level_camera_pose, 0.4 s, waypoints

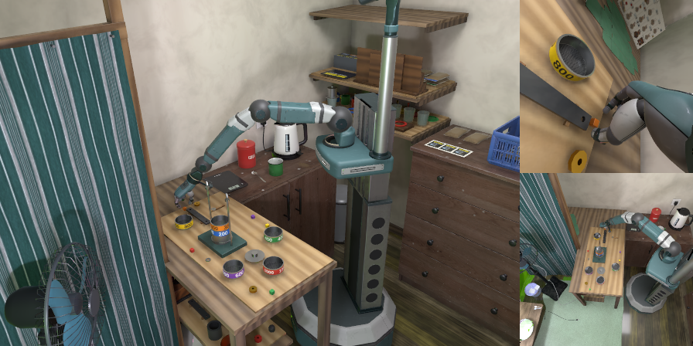R -410 1067 1756, -10 94 32, -89 6 -45, 22, tips 15 20 124, 15 72 125, 7 44 74. Base. Camera 1116, -2 46 89, 100 5 0
R398767689490594532411506455022t500500500i500500500m500500500 B500500500

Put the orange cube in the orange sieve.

R397772691491594532410506456019t501502500i500500501m500500499
